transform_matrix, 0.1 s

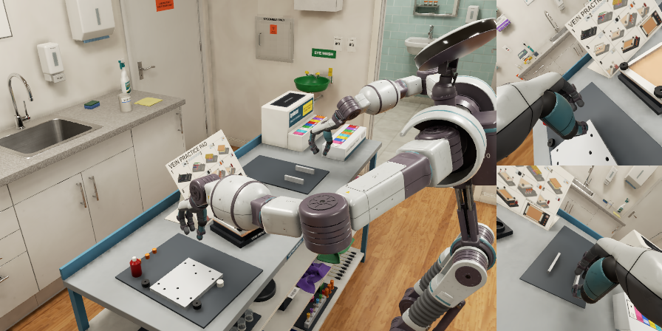R 598 -280 164, 0 1 -100, 100 -5 0, 24, tips 21 35 153, 30 80 155, 6 80 154. L 731 512 144, 1 1 -100, -97 26 0, 36, tips 21 -30 153, 34 -86 154, 9 -87 154. Base. Camera -115 1495 1023, 48 -76 -44, -85 -52 -3
right matrix: 0.048 0.999 -0.002 0.598 0.999 -0.048 0.008 -0.280 0.008 -0.002 -1.000 0.164; gripper: 0.024; thumb: 0.021 0.035 0.153; index: 0.030 0.080 0.155; middle: 0.006 0.080 0.154
left matrix: -0.257 -0.966 0.005 0.731 -0.966 0.257 0.009 0.512 -0.010 -0.003 -1.000 0.144; gripper: 0.036; thumb: 0.021 -0.030 0.153; index: 0.034 -0.086 0.154; middle: 0.009 -0.087 0.154
base: 0.000 0.000 0.000

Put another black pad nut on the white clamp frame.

right gripper: 0.025
left matrix: -0.084 -0.996 0.007 0.744 -0.996 0.084 0.013 0.543 -0.013 -0.006 -1.000 0.144; gripper: 0.037; thumb: 0.022 -0.030 0.153
